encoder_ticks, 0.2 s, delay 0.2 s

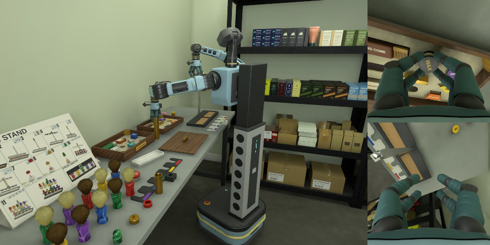R joints 114 27 -86 90 -68 104 -114, 449 -78 318, 0 0 -100, 100 0 0, 30, tips 19 -23 131, 19 23 131, -19 23 131, -19 -23 131. L joints 73 62 -84 97 -98 83 -18, 483 311 41, 0 -1 -100, 60 -80 1, 15, tips 19 15 130, 19 -16 130, -19 -16 130, -19 16 130. Torso joints 698. Base. Camera -885 1338 553, 69 -66 -30, -69 -72 -1
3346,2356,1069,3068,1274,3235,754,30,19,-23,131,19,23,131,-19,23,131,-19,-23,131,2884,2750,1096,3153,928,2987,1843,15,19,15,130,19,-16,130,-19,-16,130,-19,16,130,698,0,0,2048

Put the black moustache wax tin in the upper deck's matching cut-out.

3346,2356,1069,3068,1274,3235,754,31,19,-23,131,19,23,131,-19,23,131,-19,-23,131,2873,2746,1092,3145,921,2974,1841,17,19,17,130,19,-18,130,-19,-18,130,-19,18,131,698,0,0,2048
